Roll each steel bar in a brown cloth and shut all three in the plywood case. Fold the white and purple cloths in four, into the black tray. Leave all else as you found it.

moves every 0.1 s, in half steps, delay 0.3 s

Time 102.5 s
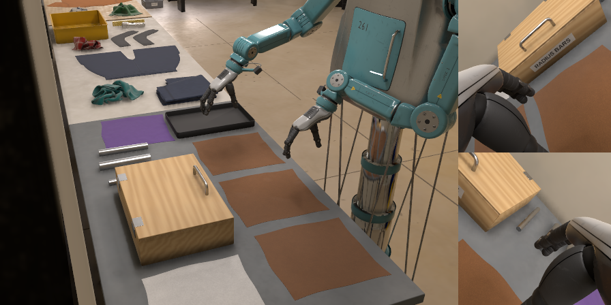C529 R492672644500600500411500454096t515488623i521606624m504606625e570609698 L555674576500600500589500546096t515512623i521394624m504394625e631632537

hold
R504498491498502504500t500503501i500498501m500499500 L490498494499502502500t500498501i500502501m500501500
R512494477497506512500t500507502i500496501m500497500 L476494485498506504500t500492502i500505501m500503500
R518492467497510516500t500502500i500499500m500499500 L465494479500510506500t500499500i500502500m500501500
R521492465497510518500t500501500i500499500 L462494477500512506500t500489502i500508502m500507500
R521492465495510517500t500501500i500499500m500499500 L462492477500510506500t500499500i500502500m500503500
R518492467495510517500t500500501m500499500 L461492479498510506500t500497501i500503501m500501500
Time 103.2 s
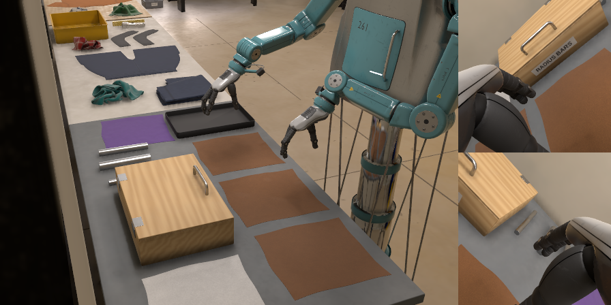C529 R494670639493600499410493458096t515493624i521602625m504604625e575613696 L550674573497600499591503542095t515507624i521399625m504396625e629632535

R518494467497510518500t500502501i500498501m500499500 L461494479498510506500t500492501i500506500m500501500
R519492465497510518500t500501500 L462494477500510506500t500499500i500499500m500501500
R520492463495510517500 L464492476500510506500t500491501i500505501m500505500
R519492465495510517500t500505501i500495501m500497500 L464492478500512506500t500504499i500499499m500503500e477488473
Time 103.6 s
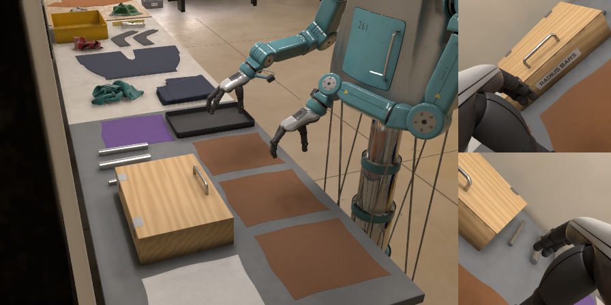C529 R498669632480598496408480465096t515492624i521601625m504604625e586621688 L542672568493600498594507535087t515502625i521403626m504399625e625630531

R519492465497510518500t500501500i500499500 L461494479500512506500t500501499i500501499m500505500
R519494465497510516500t500502500i500498499m500495500 L462494477500510506500i500500499m500505500
R519494465497510516500t500501499i500499499m500495500e550514443 L462492477498510506500t500499499i500503500m500505500
R519492465495510517500t500505501i500498500m500498500e544508451 L464492478498510506500t500497500i500504500m500505500
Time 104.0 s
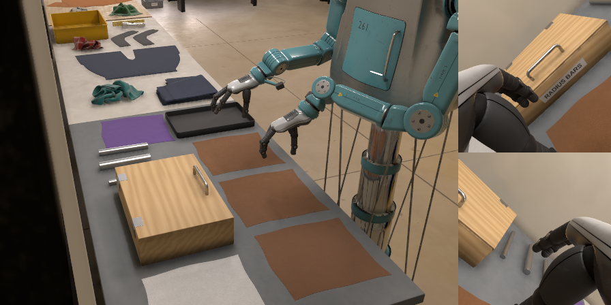C529 R501667626469595495409469472090t515496625i521598626m504602625e595626680 L535671564489599498595511528080t515499626i521406626m504403625e622629527

R519494465495510517500t500516501i500491501m500495500e542506452 L462494477500510506500t500496500i500504500m500505500
R518494467497510518500t500502500i500499500m500499500e541502450 L462494477500510506500t500496500i500504500
R517494464497510518500t500507500i500495500m500496500e540500445 L462492477500510506500t500496500i500504500m500504500
R517494464495510517500t500494499i500502499m500498500e540498441 L462492477500510506500t500496500i500504500
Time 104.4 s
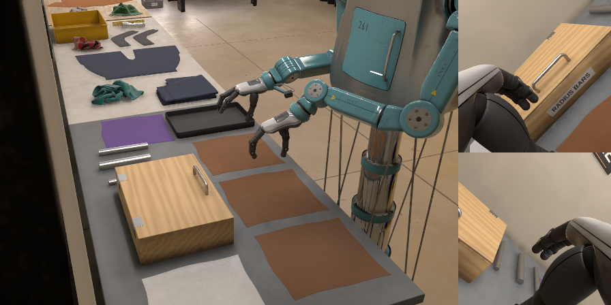C529 R505665617456589495413455481079t515502626i521594626m504597625e608629665 L525669559484599498597516519074t515498625i521409626m504410625e617626522

R513496473496506514500t500504500i500497500m500496500e521498470 L472494484498508504500t500498500i500501500m500501500
R507498488t500495499i500502499m500499500e490500520 L488498493499504502500t500488500i500507500m500504500
Re462502554 Lt500499500i500501500m500501500
R499500502m500501500e450502562 Lt500492500i500506500m500504500
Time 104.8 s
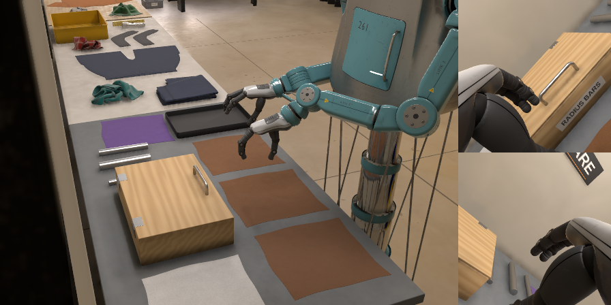C529 R508664611446584496417446488074t515504625i521592626m504594625e615629656 L518668555481598499597519513066t515494625i521413626m504413625e613623519

Ri500501500e447498560 Lt500504500i500497500m500499500
Re442496556
R500500500500502500500i500499500e443494548 L498500499t500503500i500499500m499500500
R506498490498504506500t500501500m500499500e482500507 L486498492499504502500m500501500
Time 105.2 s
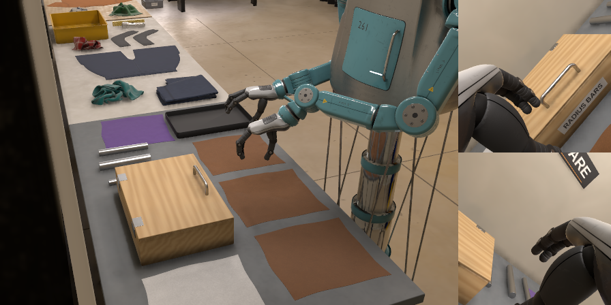C529 R509663610444583496418444488077t515501625i521593625m504593625e609629664 L517668554480598499597520512056t515488625i521418626m504416625e612623518

R513496475497508512500t500502500i500497500m500498500e517508470 L470494483500508504500i500501500m500502500
R520494463497510516500t500504500i500497500e516510461 L464492476500510506500t500499500m500501500
R521492461497510518500t500501500e500508470 L463492476500510506500t500490499i500506499m500503499
R517494464495510517500t500503500i500497500m500499500e489508476 L462494477498510506500t500497500i500504500m500504500
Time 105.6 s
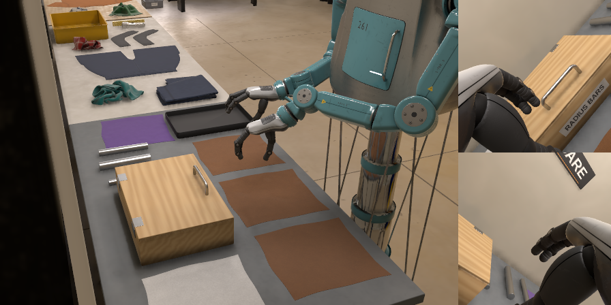C529 R510663608440580497420440491076t515501624i521592625m504593625e602629669 L514667553479598499597521509060t515491625i521416626m504416625e611621517

R516494468496508516500t500509501i500493501m500496500e481510477 L463494480498510506500t500500499i500501500m500501500
R509496478498506510500t500501500i500499500m500499500e486506486 L477494488t500490499i500507500m500505500
R504498491i500502500m500499500 L492496494501502503500t500499500i500501500m500501500
Lt500495500i500504500m500503500
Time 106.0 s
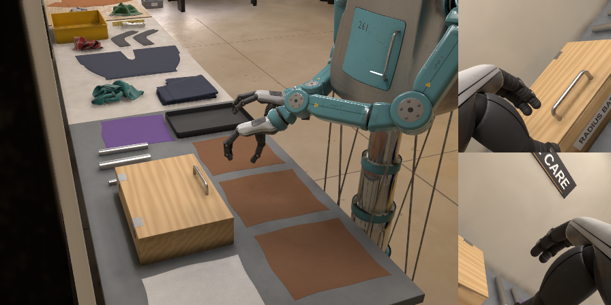C529 R513661601432573499427432498071t515504624i521589625m504591625e601630665 L507666548475597499597525502051t515486625i521420625m504419625e607618515

R502500501 Lt500505500i500497500m500499500
Li500498500
hold
Lt500501500
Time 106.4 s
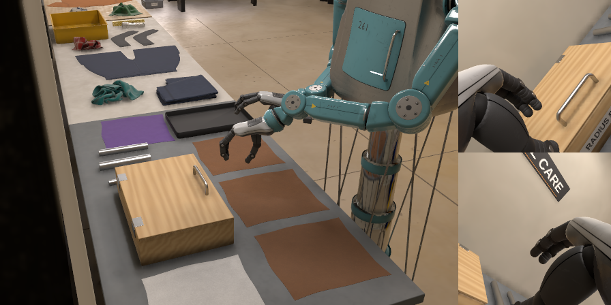C529 R514661599429571500429429500070t515505625i521589625m504590625e600631663 L505665547474597500597526501045t515482624i521423625m504422625e606617514

R500498500e501510503 Le498508495
Re503518503 Le497514492
Re503522503 Le497518492
Re503524503 Le497520492
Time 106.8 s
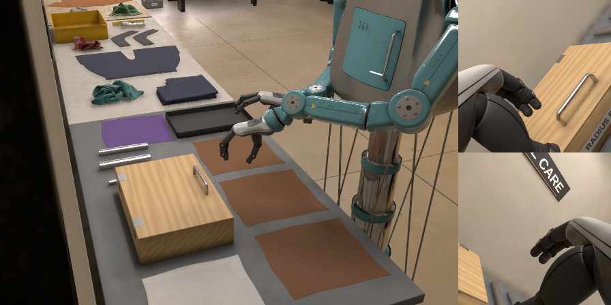C529 R514661599429571500429429500070t515504624i521589625m504590625e600632663 L505665547474596500596526501050t515486624i521421625m504421625e606618514

Re504528502 Le496524490
Re504532502 Le494526489
Re504536502 L500498500e494528489
Re504538500 L500498500e492532488
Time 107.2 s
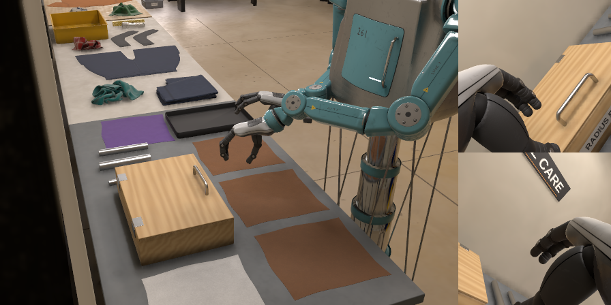C529 R514661599430571500429430500070t515504624i521589625m504590625e600637663 L505665547474596500596526501050t515486624i521421625m504421625e605622512

R500498500e504540500 Le491532490
Re503540499 Le491532490
R500498500499500502500e501540498 Le489532489
R500500500e502542496 Le489532491
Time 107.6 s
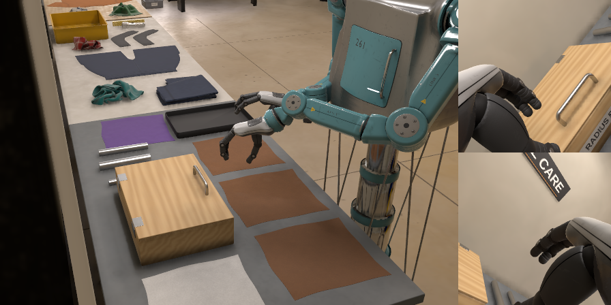C529 R514661599430571500429430500070t515504624i521589625m504590625e601645664 L505665547474596500596526501050t515486624i521421625m504421625e604629509

Re500542494 Le489532491
Re499542493 Le489532491
Re497544492 Le486530492
Re498544490 Le486530492
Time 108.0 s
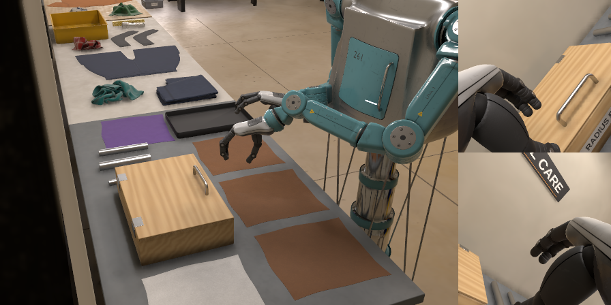C529 R514660599429571500429429500070t515504624i521589625m504590625e601652663 L505665547474596500596526501050t515486624i521421625m504421625e602634507

Re496544490 L500502500e486530492
R500500500e496540490 Le485526494
Re496532490 Le489522495
R500502500e497524492 Le490516498
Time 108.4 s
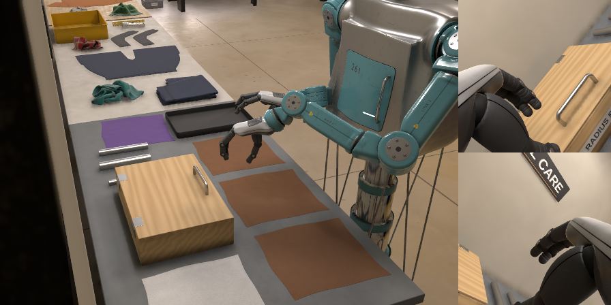C529 R514660599429571499429429500070t515504624i521589625m504590625e601661661 L505665547474596500596526501050t515486624i521421625m504421625e600641506

Re498518495 L500502500
R500502500
hold
hold
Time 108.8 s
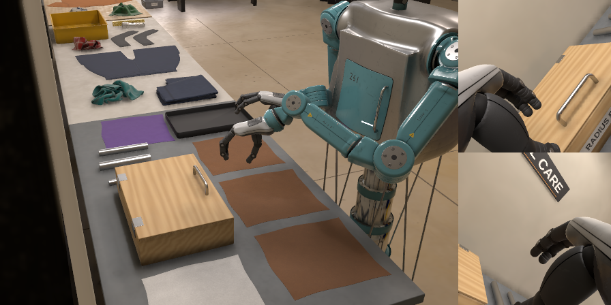C529 R514661599429571500429429500070t515504624i521589625m504590625e600669659 L505665547474596500596526501050t515486624i521421625m504421625e597646504

hold
B500499501
B500493506
B501482515
B502469525
